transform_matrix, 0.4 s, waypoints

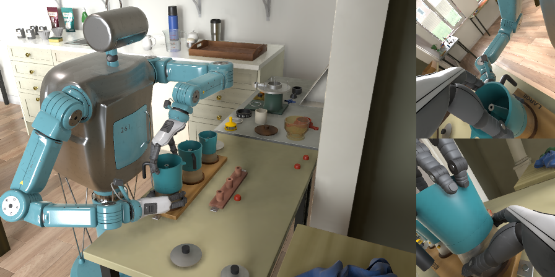R 374 -138 46, -19 93 -30, 98 21 1, 84, tips 19 -3 125, 24 96 127, 6 97 125. L 369 -133 164, 0 1 -100, 18 98 1, 94, tips 22 11 124, 19 -99 126, 2 -96 125. Base. Camera 937 -996 740, -39 81 -44, 90 43 -2
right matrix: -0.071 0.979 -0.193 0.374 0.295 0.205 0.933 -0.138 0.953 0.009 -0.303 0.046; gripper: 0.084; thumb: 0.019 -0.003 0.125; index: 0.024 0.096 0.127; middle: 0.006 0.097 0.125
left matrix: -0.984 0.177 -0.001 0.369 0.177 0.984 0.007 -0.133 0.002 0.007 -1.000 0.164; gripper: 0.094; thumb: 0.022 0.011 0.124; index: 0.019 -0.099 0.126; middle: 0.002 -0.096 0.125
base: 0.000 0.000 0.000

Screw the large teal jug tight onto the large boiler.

right matrix: -0.078 0.969 -0.236 0.373 0.294 0.249 0.923 -0.136 0.953 0.002 -0.304 0.044; gripper: 0.087; thumb: 0.019 -0.004 0.125; index: 0.024 0.098 0.127; middle: 0.006 0.099 0.126
left matrix: -0.993 0.118 0.000 0.369 0.118 0.993 0.002 -0.133 0.000 0.002 -1.000 0.162; gripper: 0.079; thumb: 0.000 -0.028 0.124; index: 0.022 -0.078 0.129; middle: 0.007 -0.081 0.125
